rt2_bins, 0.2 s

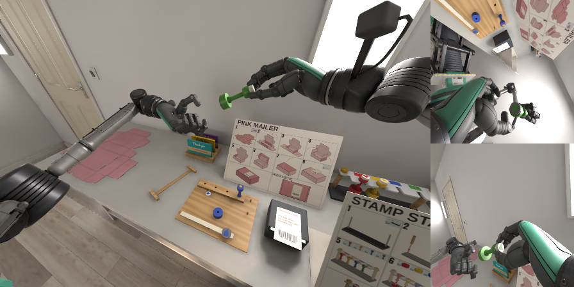R 481 -24 472, 23 83 -50, 90 1 44, 13, tips 15 34 124, 25 62 125, 5 61 125, -10 43 56, -22 42 51. L 496 102 406, -11 -88 47, 40 39 83, 22, tips 16 -21 107, 16 -73 108, 7 -44 74, -10 -41 66, -22 -39 59. Base. Head 9 31. Camera 121 14 570, 80 13 -58, 15 -99 -1

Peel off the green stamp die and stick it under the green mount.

0 128 128 128 128 128 128 254 128 128 128 127 127 128 128 128 128 128 128 128 128 128 128 128 128 128 128 128 128 197 128 128 128 128 128 128 128 128 128 128 128 128 128 128 128 128 128 128 128 128
